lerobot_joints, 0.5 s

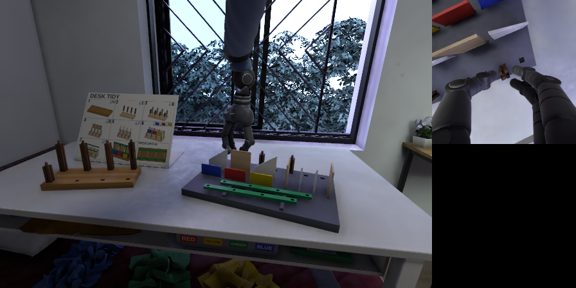R joints 97 35 -123 66 -64 20 60, 940 -409 76, -1 6 -100, 45 89 5, 27, tips 0 -26 177, 15 24 179, -15 24 178. Torso joints 727. Base. Camera 147 -626 367, 89 34 -31, 36 -93 1
{"j1.pos": 97.5, "j2.pos": 35.2, "j3.pos": -123.4, "j4.pos": 65.7, "j5.pos": -63.9, "j6.pos": 20.2, "j7.pos": 59.7, "grip.pos": 18, "thumb_x.pos": 0.0, "thumb_y.pos": -25.8, "thumb_z.pos": 176.9, "index_x.pos": 15.2, "index_y.pos": 23.9, "index_z.pos": 178.6, "middle_x.pos": -15.2, "middle_y.pos": 24.0, "middle_z.pos": 178.1, "t1.pos": 727.2, "forward.pos": 0.0, "left.pos": 0.0, "turn_left.pos": 0.0}

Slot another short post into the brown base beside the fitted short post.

{"j1.pos": 97.2, "j2.pos": 35.3, "j3.pos": -123.3, "j4.pos": 65.9, "j5.pos": -63.5, "j6.pos": 19.7, "j7.pos": 59.8, "grip.pos": 12, "thumb_x.pos": 0.0, "thumb_y.pos": -20.3, "thumb_z.pos": 176.9, "index_x.pos": 15.2, "index_y.pos": 18.4, "index_z.pos": 178.6, "middle_x.pos": -15.2, "middle_y.pos": 19.5, "middle_z.pos": 178.1, "t1.pos": 727.2, "forward.pos": 0.0, "left.pos": 0.0, "turn_left.pos": 0.0}
